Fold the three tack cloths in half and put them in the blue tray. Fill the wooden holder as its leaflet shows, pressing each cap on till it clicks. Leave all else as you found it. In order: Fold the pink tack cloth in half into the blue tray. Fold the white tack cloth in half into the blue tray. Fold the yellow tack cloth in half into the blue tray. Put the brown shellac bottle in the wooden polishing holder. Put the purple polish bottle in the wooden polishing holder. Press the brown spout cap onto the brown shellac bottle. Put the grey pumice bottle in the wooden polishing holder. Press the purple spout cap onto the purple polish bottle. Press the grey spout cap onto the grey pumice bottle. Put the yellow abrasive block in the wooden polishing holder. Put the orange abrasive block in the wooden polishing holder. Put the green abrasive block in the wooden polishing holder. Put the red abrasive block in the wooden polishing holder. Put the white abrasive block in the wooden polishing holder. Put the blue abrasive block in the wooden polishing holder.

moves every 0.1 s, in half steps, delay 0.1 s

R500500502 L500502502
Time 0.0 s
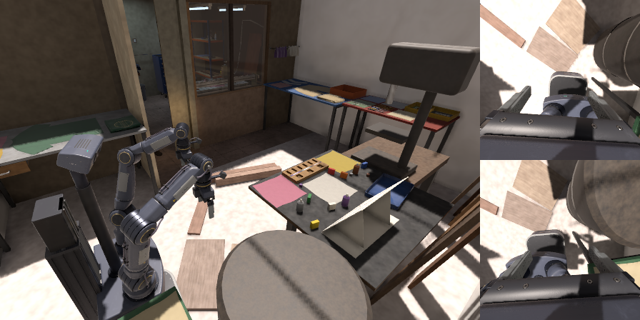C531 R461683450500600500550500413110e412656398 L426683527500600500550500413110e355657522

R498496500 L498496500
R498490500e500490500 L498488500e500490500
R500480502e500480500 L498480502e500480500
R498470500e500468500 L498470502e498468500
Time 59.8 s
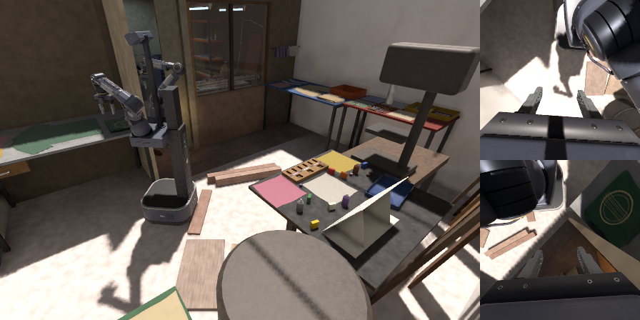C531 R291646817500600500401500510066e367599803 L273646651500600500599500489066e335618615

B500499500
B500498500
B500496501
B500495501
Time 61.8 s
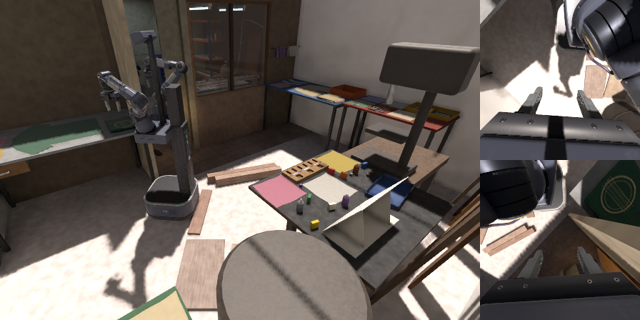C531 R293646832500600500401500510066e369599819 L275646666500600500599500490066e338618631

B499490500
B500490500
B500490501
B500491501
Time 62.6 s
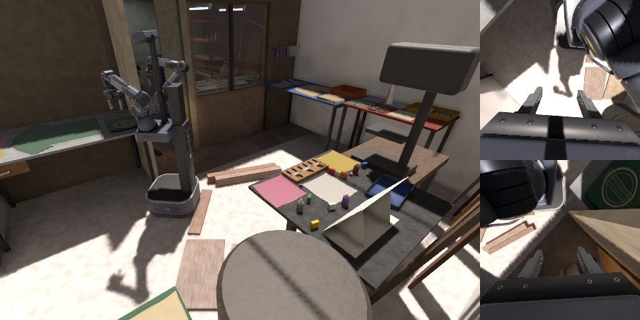C531 R294646839500600500400500510066e370599827 L277646673500600500599500490066e339618639

B500494500
B500495500
B500496500
hold
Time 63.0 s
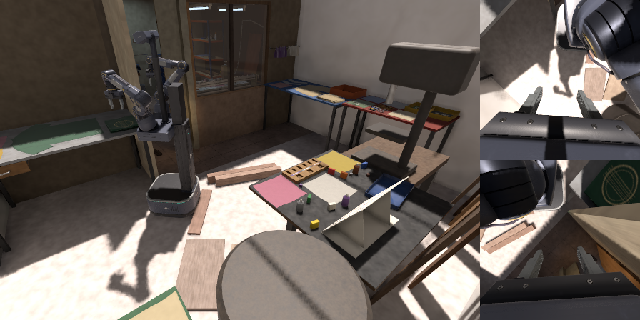C531 R294646842500600500401500510066e370599829 L277646676500600500599500490066e340618641

B500498500
hold
hold
hold
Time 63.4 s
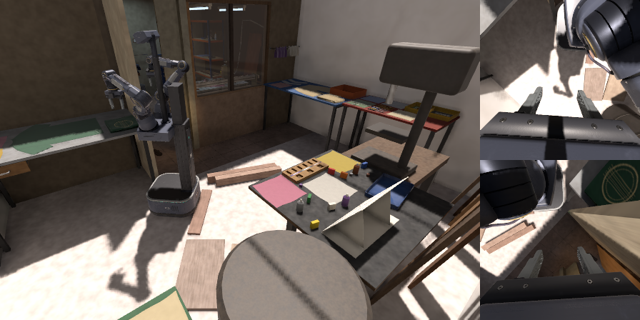C531 R294646842500600500401500510066e370599829 L277646676500600500599500490066e340618641

hold
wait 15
B499498500
B494492500
B490485500
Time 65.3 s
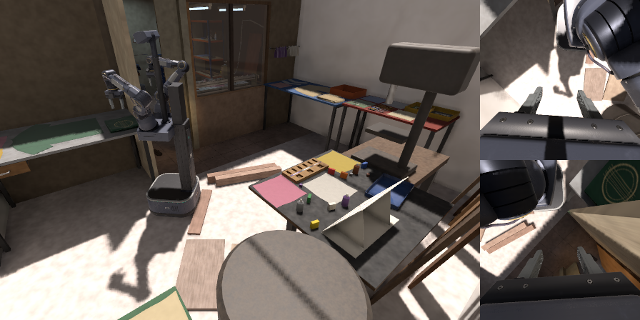C531 R294646842500600500401500510066e370599829 L277646676500600500599500490066e340618641

B490486500
hold
hold
hold
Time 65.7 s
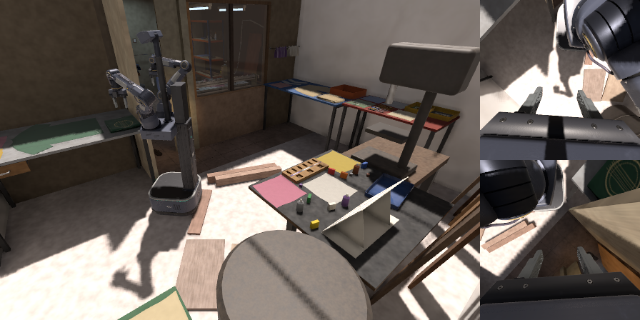C531 R299646848500600499400500510066e374599834 L281646681499600500599501490066e344618646

hold
hold
hold
hold
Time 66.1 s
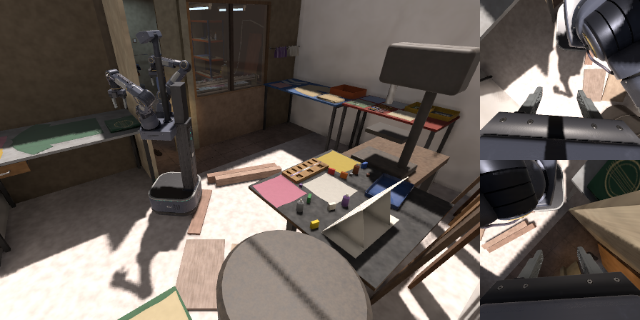C531 R298646847500600500401500510066e374599834 L281646680500600500599500490066e343618646

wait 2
B500497500
B500494500
B500493500
B500494501
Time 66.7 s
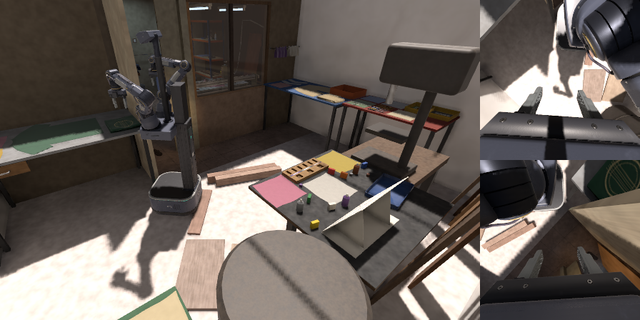C531 R298646848500600500401500510066e374599835 L281646682500600500599500490066e344618647

hold
hold
hold
hold
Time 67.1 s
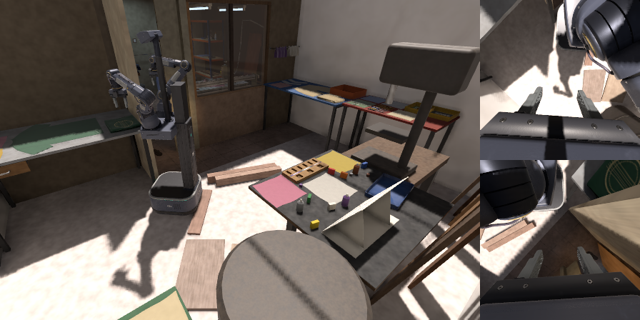C531 R298646849500600500400500510066e374599836 L281646683500600500599500490066e344618648

hold
hold
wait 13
B501506500
B502517501
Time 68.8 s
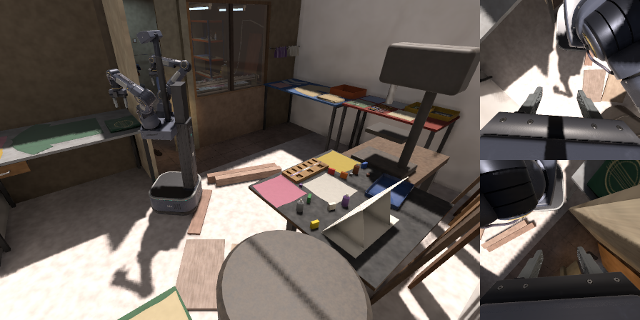C531 R298646849500600500400500510066e374599835 L281646683500600500599500490066e344618647

B503530501
B504541502
B505551502
B506558503
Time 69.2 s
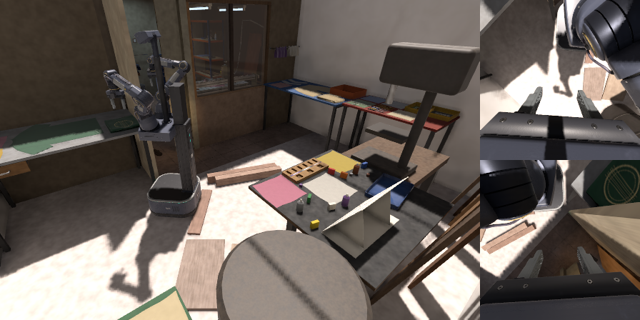C531 R295646836500600500400500510066e371599820 L279646669500600500600500490066e341618632

B507564503
B507566503
B507566503
B507566503
